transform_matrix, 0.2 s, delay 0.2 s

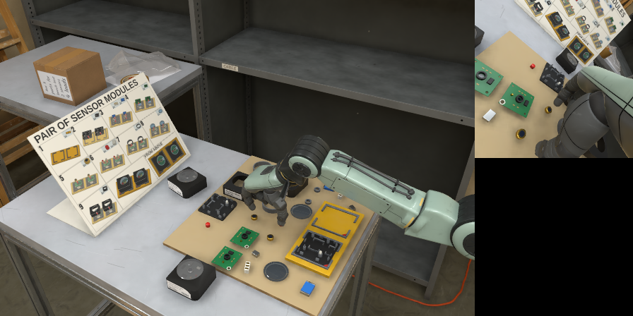R 659 -102 70, -6 -14 -99, 94 -35 -1, 47, tips 19 11 149, 19 101 150, 8 52 89, -14 48 80. Base. Camera 416 696 829, 30 -76 -58, -94 -34 -3
matrix: 0.342 0.938 -0.061 0.659 0.928 -0.347 -0.139 -0.102 -0.151 -0.009 -0.988 0.070; gripper: 0.047; thumb: 0.019 0.011 0.149; index: 0.019 0.101 0.150; middle: 0.008 0.052 0.089; ring: -0.014 0.048 0.080
base: 0.000 0.000 0.000

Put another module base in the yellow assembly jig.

matrix: 0.073 0.997 -0.015 0.711 0.977 -0.074 -0.200 -0.114 -0.200 0.000 -0.980 0.070; thumb: 0.019 0.010 0.149; index: 0.019 0.102 0.150; ring: -0.014 0.049 0.079
